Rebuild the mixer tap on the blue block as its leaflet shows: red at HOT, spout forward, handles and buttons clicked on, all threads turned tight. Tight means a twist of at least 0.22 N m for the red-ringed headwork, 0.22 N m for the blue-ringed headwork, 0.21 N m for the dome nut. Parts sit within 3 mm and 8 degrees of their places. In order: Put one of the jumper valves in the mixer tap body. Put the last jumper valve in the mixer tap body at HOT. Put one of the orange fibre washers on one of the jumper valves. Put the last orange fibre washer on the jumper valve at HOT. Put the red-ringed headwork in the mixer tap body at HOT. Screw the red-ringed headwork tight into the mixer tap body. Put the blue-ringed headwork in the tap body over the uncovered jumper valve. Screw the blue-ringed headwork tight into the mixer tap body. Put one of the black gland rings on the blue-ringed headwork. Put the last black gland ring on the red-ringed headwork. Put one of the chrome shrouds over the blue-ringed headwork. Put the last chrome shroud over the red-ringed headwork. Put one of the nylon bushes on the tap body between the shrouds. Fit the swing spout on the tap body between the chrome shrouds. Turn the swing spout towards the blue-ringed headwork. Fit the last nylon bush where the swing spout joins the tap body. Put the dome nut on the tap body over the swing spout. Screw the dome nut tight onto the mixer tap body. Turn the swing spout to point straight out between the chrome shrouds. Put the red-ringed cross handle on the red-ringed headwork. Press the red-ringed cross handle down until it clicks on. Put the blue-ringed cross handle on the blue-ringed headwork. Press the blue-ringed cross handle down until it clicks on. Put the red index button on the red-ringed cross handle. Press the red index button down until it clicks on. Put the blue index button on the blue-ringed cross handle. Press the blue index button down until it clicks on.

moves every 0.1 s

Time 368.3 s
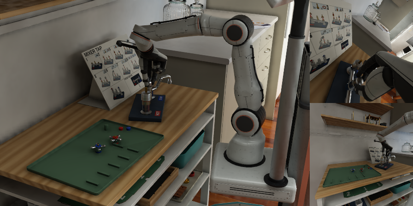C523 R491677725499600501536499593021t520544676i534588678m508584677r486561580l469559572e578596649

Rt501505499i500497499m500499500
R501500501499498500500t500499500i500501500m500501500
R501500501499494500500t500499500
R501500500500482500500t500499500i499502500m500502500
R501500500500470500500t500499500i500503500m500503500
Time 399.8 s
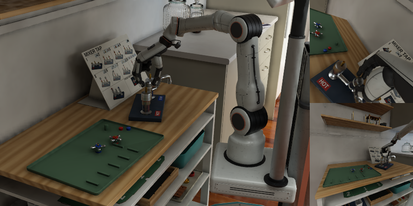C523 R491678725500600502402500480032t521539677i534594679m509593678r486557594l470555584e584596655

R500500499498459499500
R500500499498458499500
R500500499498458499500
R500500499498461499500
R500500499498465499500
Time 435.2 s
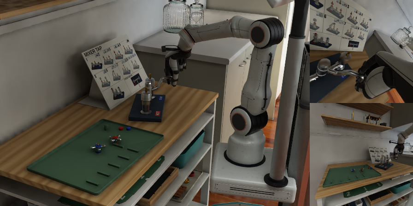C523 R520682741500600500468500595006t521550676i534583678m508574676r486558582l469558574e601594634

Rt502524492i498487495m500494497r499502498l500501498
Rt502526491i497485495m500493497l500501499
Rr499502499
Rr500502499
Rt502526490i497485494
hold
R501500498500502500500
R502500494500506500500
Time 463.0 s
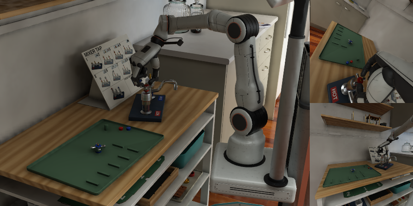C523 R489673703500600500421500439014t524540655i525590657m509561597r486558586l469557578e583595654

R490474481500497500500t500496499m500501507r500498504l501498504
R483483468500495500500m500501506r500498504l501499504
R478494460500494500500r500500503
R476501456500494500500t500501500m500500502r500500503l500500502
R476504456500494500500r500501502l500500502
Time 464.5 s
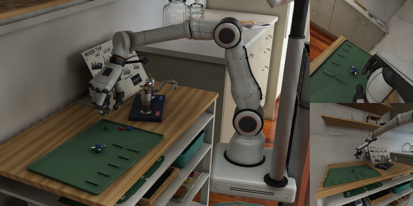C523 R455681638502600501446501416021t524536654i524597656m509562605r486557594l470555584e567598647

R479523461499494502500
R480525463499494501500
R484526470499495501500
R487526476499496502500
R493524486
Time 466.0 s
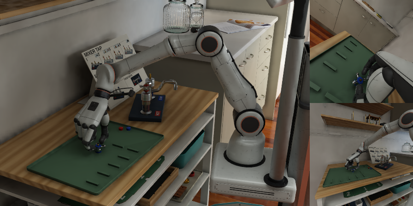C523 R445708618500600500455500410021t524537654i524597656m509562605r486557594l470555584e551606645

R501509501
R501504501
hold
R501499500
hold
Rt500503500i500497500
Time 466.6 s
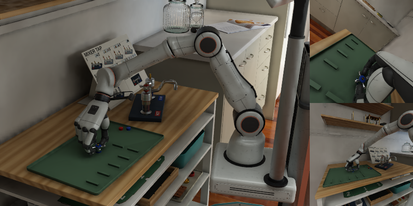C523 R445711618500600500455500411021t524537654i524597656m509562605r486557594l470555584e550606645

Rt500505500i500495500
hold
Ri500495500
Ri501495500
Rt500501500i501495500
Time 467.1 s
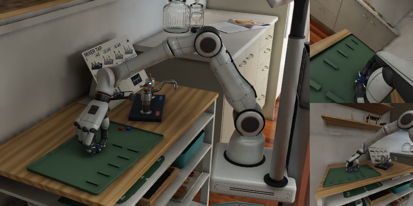C523 R445710618500600500455500410012t524542654i525589657m509561605r486557594l470555584e550606645

Rt500502500i501495500
Rt500503500i500495500
Rt500504500i500495500
Rt500500499i500499500
Rt500502499i500498498m500500499r500500499l501500499
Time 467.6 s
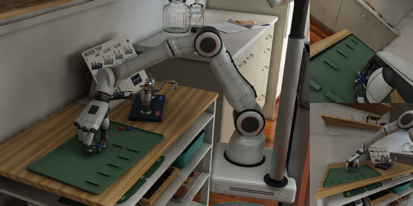C523 R445710618500600500455500410009t524543655i525585657m509561605r486557594l470555584e550606645

Rt501504498i501496497m500500496r500500496l501501496
Rt501506498i501495497m500500495
R501494500m500500495r500500496l501501496
R501490500t500506498i501494498m500500495r500500496l501501496
R501487501t500504499i500496499m500500496r500500496
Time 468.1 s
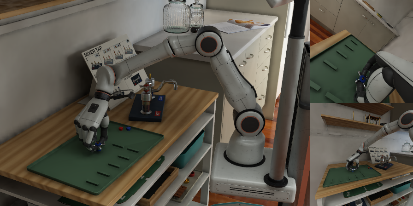C523 R445708618500600500455500410007t524544654i526585656m509562597r486557587l470557578e551606645

R501487501t500502500i500497500m500500496r499501496l500501497
R501491500t500503499i500497499m500501496r499501497l500501497
Ri501496498r499501497
Rt501504498i501495497m500501497r500501497l500501498
R501499501t501505498m500501497l500501498
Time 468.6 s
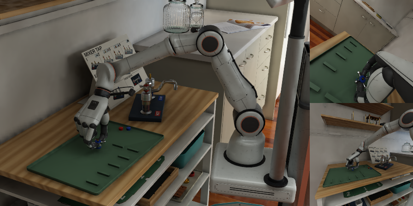C523 R445706618500600500455500411008t524544654i525584656m509563592r486558582l469559575e552605644

Rt501506498i501494498m500501497r500502498l500501498
Rr500502498
R502494503l500500499
R504485508r499502498
R507476517500501500500
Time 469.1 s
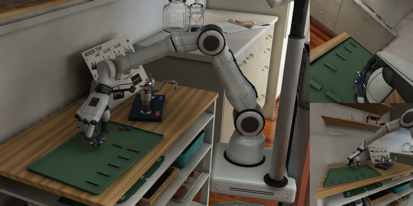C523 R446702621500600500455500411008t525544654i525584657m509564590r486561580l469559573e553604645

R512472529500503500500
R516472539500504499500
R518474544500504499500
R519476546500505499500
R520478547500505499500
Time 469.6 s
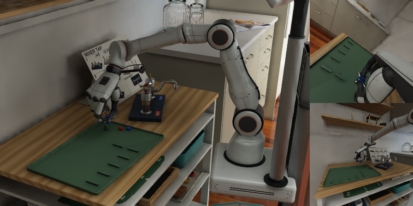C523 R454688643499600499448499415008t525544654i525584657m509564590r485561579l469559572e563600649

R520479548501505499500
R519481548501505499500
R520482548501505499500
R520483549501505499500
R520484548501505499500
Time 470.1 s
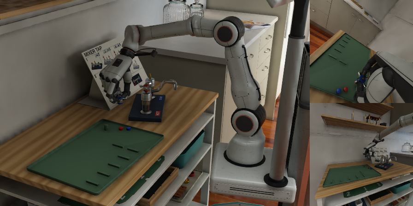C523 R463678669499600500440499420008t525544654i525584657m509564590r485561579l469559572e570598653

R520485549500505498500
R520485550500506498500
R520486550501506499500
R521487549501505499500
R521488550501505499500
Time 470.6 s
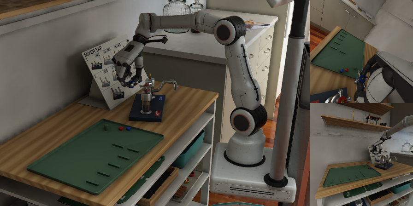C523 R473670697500600499432499426008t525544654i525584657m509564590r485561579l469559572e572599659

R520489550501505499500
R520490550501505499500
R520492549500505499500
R520493550500505499500
R521494551501505499500
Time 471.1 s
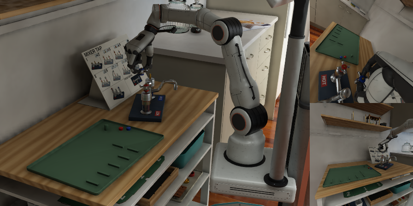C523 R483666724500600499425499433008t525544654i525584657m509564590r485561579l469559572e571602670

R521496550501505499500
R519500547501504499500
R517504542501504499500
R514509532
R508513520501501500500
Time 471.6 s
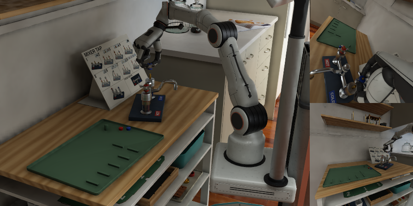C523 R492668747501600499421500439008t525544654i525584657m509564590r485561579l469559572e569609683

R504513509
R501506502
hold
hold
hold
hold
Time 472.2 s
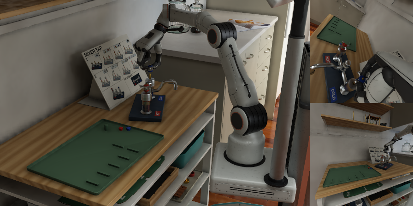C523 R492671748501600500421501439008t525544654i525584657m509564590r485561579l469559572e569610685

hold
R501498498
hold
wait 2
R500505498
R500511498
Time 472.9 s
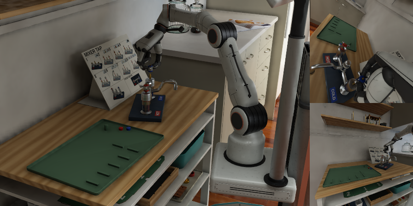C523 R492672748501600500421501439008t525544654i525584657m509564590r485561579l469559572e569610685

R500512498
R500509499
R501509499
R501509499
R501505499
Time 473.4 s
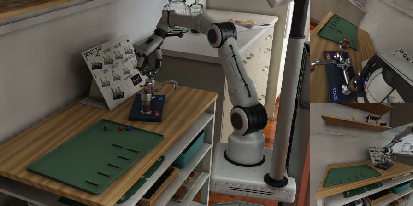C523 R492678748501600500421501439008t525544654i525584657m509564590r485561579l469559572e569610685

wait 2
R500500499t500504499i501496498
Rt500501499i500499499
Rt500499500i500501500
R501499499t500499500
R501493499t500498500i500502500
R501486499t500498500i499503500
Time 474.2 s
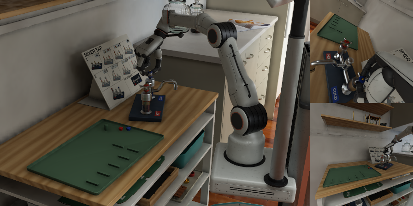C523 R492677748501600500421501439012t524541654i525586657m509564590r485561579l469559572e569610684

R501482499t500496500i499504500
R502483499t500498500i499505500m500499504r500499502l500499502
R501489499t500501500m500499508r500500505l500500504
Rm500500508r500498506l501499506
Rm500500509r500497509l502496506
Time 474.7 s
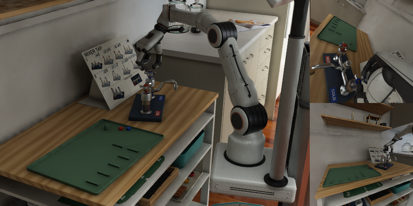C523 R492671748501600500421501439015t524541654i524591657m509563598r485560585l469558578e569609684

Rt500501500m500499507r500497507l501497507
Rt500503500i500497500m500499506r500498507l501498506
Rt500505500i501495500
Ri501495500
Rt500503500i501495500
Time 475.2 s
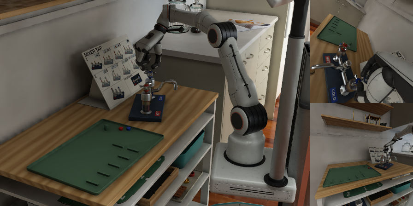C523 R492671748501600500421501439007t524546654i525587657m509562605r486557593l469555585e569610684

Rt500502500i500495500
Rt500502500i500495500
Rt500503500i500495500
Rt500503500i501494500
Rt500504500i501494500
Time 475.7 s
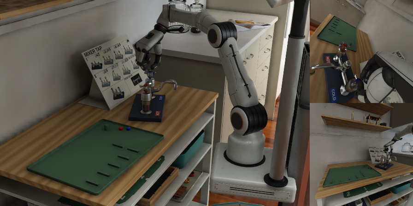C523 R492671748501600500421501439000t524549655i526579657m509562605r486557593l469555585e569610684

Rt500504500i501494500
Rt500504500
Rt500504500
R501500499t500504500
R501503499t500504500
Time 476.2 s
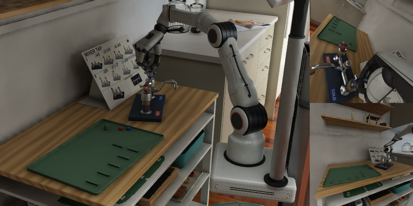C523 R492672748501600500421501439000t524555655i527575657m509562605r486557593l469555585e569610684

R501506499t500505500
R501507500t500503499i500496498
R501510500t501503498i501495497m500500499r500500498l501501498
R500513500i501494497m500500497
R501515500t500502500i501493497r500501497l501501497
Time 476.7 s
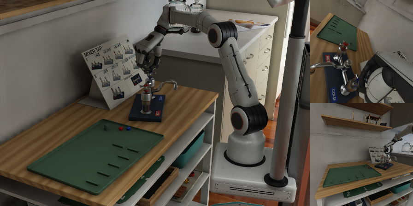C523 R492673748500600500421500439000t525558651i527575657m509562603r486557592l470556583e569609684

R501517500t500503501i501493497m500500497r500501497
R501519500
R501519500
Rt501505501i502492497m499500498r500500499l500500499
hold
Rt501506500i502491496r500500498l500500499
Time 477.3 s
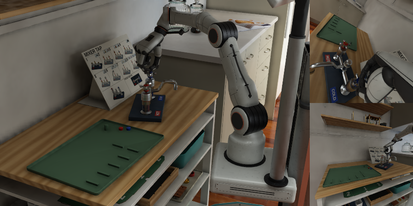C523 R492674748500600501421500439000t525558651i528575656m509562600r486558589l470556581e569609684

R502517500m500500499
R502511499t500500502i500496498m500500501r500500501l501500500
R501503499t499491504i498507500m500500504r500500503l500500502
R501496499t499484505i497516501m500500506r500499504
R501491499t499482504i497516501m500500503r500500503l500500502
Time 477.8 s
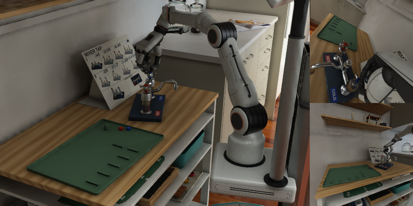C523 R492673748501600500421501439004t524548654i526586656m509562604r486557591l469556582e569610684

R502492500t500485503m500500503r500500503l501500502
R501496500t500495500
Rt500501500m500500501l501499502
hold
hold
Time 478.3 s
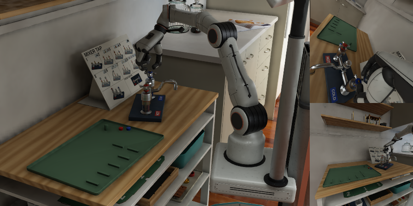C523 R492671748501600500421501439014t524541655i525592657m509562605r486557594l470555585e569610684

R501500499
R501506499
R501512499
R500515499
R500513499
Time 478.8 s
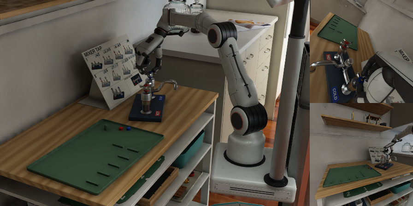C523 R492677748501600500421501439014t524542655i525592657m509562605r486557594l470555585e569610684

R501507499
hold
hold
hold
Rt500503500i500497500
Rt500505500i500495500
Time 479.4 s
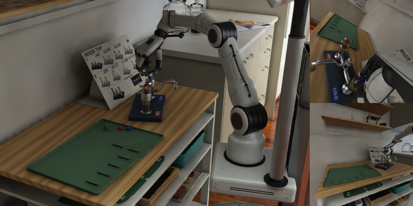C523 R492678748501600500421501439012t524543655i525590657m509562605r486557594l470555585e569610684

hold
R500499499t500499500i501495500
Ri501494500
hold
Rt500502499i500499499
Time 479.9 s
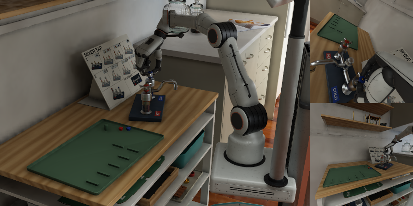C523 R492678748501600500421501439009t524542655i526584658m509562605r486557594l470555585e569610684

Rt501505498i500499498m500500497r500500497l500501497
Rm500500495r500500496l501500496
R501497499t500505499i500497499r500500496l501500496
R500495499m500500495r500500496l501501496
Rm500500496r500500496l500501497
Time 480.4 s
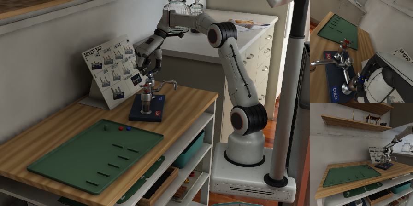C523 R492677748501600500421501439008t524544655i525585657m509562599r486557588l470556579e569610684

Ri501496498m500500496r500501496l500501497
Rm500501497l500501498
hold
Rt500503499i500497499r499501499
Rt500501500i500499500m500499501r499500500
Rt500499500i500501500r500500501l500499501
R501498499t500499500i500502500
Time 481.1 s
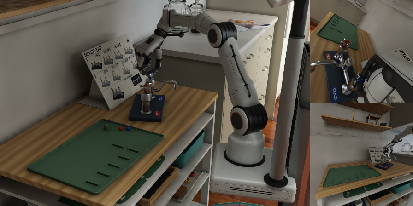C523 R492677748501600500421501439010t524543656i525586657m509562596r486557586l469557577e569610684

R501497499t500498499
R501490499t500498500i500503500
R500482497500501500500t500496500i500504500
R497475490500505500500t500498500i499505500m500500504r500500503l501500502
R494473481500510500500t500500499i499503499m500500506l500500502
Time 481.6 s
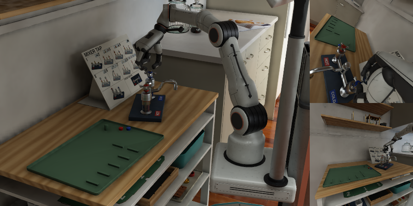C523 R491669745501600500418501443016t524539655i525591657m509561598r486558588l470557579e570608682

R490479470500514500500t500502499m500500507r500498504l500500502
R487489463500517500500m500500505r500500503l500500502
R486496461501518500500r500500503l500500502
R487499462501517501500m500501502r500500503l500500502
R488502462500517501500r499500502l500500502
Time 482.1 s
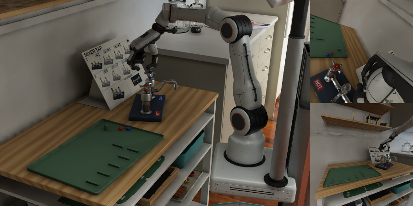C523 R484665726501600500404501472014t524541654i524592656m509562605r486557593l469557582e578598662

R488504463500517501500l501500502
R488506465501517501500
R488507466501517501500l501499501
R488508466500517501500
R488509466500517501500l500499501
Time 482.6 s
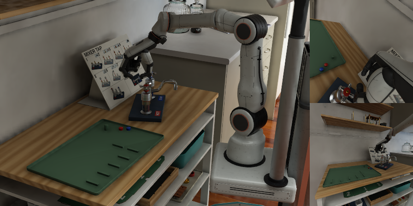C523 R478669707500600499400500504014t524541654i524592656m509562605r486557593l470556584e589594646

R488510467501517501500
R489511468501517500500
R489512469500517500500
R489513470500517501500
R490515470500516501500
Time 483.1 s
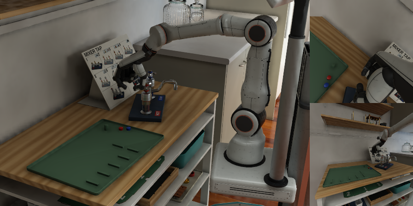C523 R472676690500600500407500536014t524541654i524592656m509562605r486557593l469555584e597594640

R490516471500516500500
R490518473500516500500
R490519473500516500500
R490523473500516500500
R490527474500516501500
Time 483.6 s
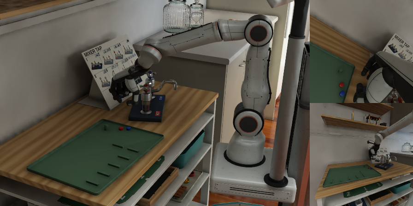C523 R467687674500600500421500562014t524541654i524592656m509562605r486557593l469555584e595594641

R492531477500516501500
R494532483500516500500
R496531489500512500500
R498526495500506500500
R500517498500503500500
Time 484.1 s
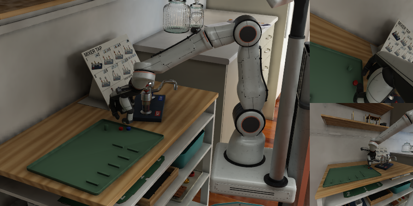C523 R464703667499600500436500577014t524541654i524592656m509562605r486557593l469555584e584594641

R501507500
hold
hold
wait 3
R500499501
hold
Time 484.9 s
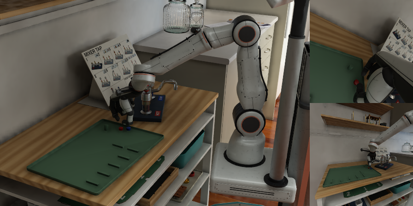C523 R464704667499600500436500577014t524541654i524592656m509562605r486557593l469555584e583595641

hold
hold
R501511501
R501522501
R501523501
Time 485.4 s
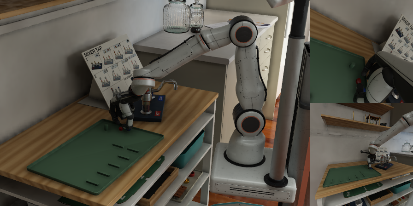C523 R464710667500600500436500577014t524541654i524592656m509562605r486557593l469555584e580595642

R500515501
R500507500
R501502500
hold
Ri500500501
Rt500502500i500498501
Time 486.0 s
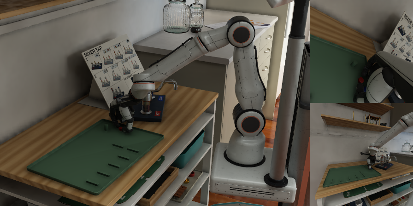C523 R464712668499600500436499577014t524541654i525592656m509562605r486557593l469555584e578595642

Rt500505500i500496501
hold
Ri500496500
Rt500502500i500496500
Rt500502500i500496501
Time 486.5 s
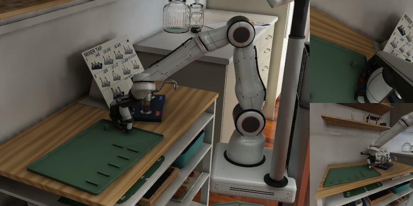C523 R464712668499600500436499577006t524546655i525586656m509562605r486557593l469555584e578595642

Rt500502500i500496501
Rt500499500i500500501
Rt500501499i500499499m500500499l501500499
Ri500499499m500500495r500500496l501501496
R501500500t500503499i500498499
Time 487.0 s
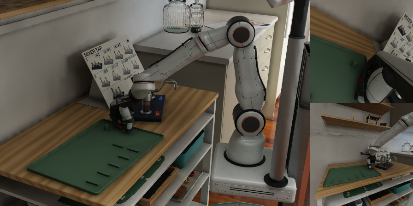C523 R464713668499600500436499577005t524547654i525584655m509562602r486557591l470556582e578595642

R501496500m500500495r500500496l501501496
R501492500m500500496r500500496l501501497
R501488500i500498500m500500496r500501496l500501497
R501487500m500500496l500501497
R501491500r500501497
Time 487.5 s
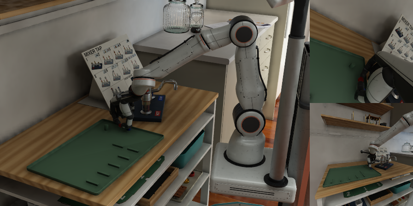C523 R464708667499600500436499577004t524547654i525584656m509562595r486557586l469558577e581595642

Rt501503499i501497499r500502498
hold
hold
R501490502
R503479504
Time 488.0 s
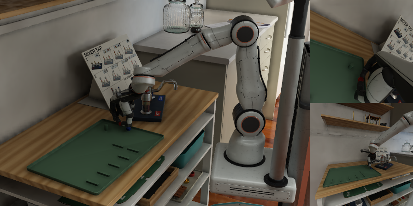C523 R464705668499600500436499577004t525548654i526584656m509562595r486559584l469558576e582595642

R507468509
R511462514
R514458518
R516458521
R519459524
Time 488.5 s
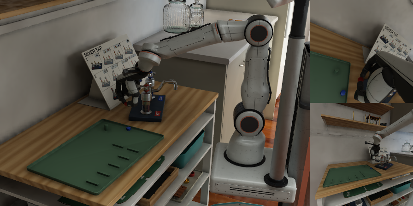C523 R471684677499600500436499577004t525548654i526584656m509562595r486559584l469558576e595594641

R520461525
R521463527
R522465529
R524469531
R525473532
